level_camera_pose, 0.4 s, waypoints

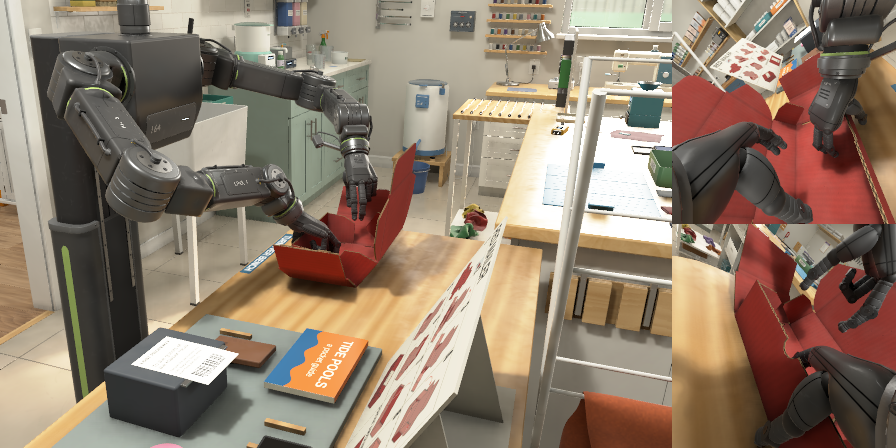R -40 522 1211, 2 100 1, 96 -2 28, 67, tips 13 -2 105, 20 79 105, 6 77 104, -8 34 54, -18 33 49. L 45 427 1267, 0 100 0, -19 0 98, 70, tips 12 2 104, 20 -80 106, 5 -80 106, -8 -34 56, -18 -33 50. Base. Camera 535, 1 34 94, 100 -2 0
R490631553502600501596498528067t500500500i500500500m500500500r500500500l500500500 L511607567500600500481500598070t500500500i500500500m500500500r500500500l500500500 B500500500

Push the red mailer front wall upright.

R490633552499600500596500528066t500501500m500498502 L511602571500600500507500600070m500501499r500500499
